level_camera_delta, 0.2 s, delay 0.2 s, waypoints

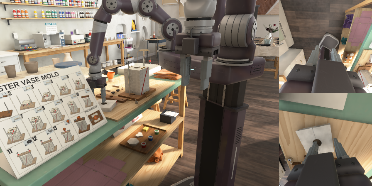R -237 391 1009, 1 100 0, -97 1 24, 54. L 139 151 493, 0 100 1, -76 0 65, 42. Base. Camera 1307, -1 34 94, 100 3 0

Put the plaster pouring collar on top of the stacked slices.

R500512500 L500500501500501500499 B500500500
